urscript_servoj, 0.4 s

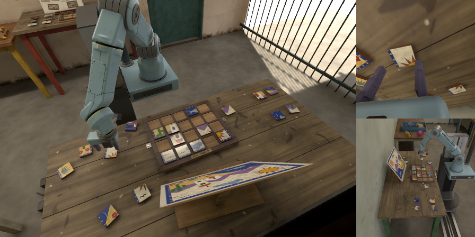R joints 110 45 -19 104 13 41 -46, -227 -426 46, -1 0 -100, 95 -31 -1, 62. Torso joints 529. Base. Camera -113 -899 656, 22 63 -75, 93 -37 -4
servoj([1.9239, 0.7830, -0.3384, 1.8144, 0.2220, 0.7101, -0.8073])
rq_move(35)
set_torso([0.529])
set_base([0.000, 0.000, 0.0000])

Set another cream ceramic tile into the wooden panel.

servoj([1.9424, 0.8373, -0.3084, 1.8131, 0.2617, 0.6441, -0.8130])
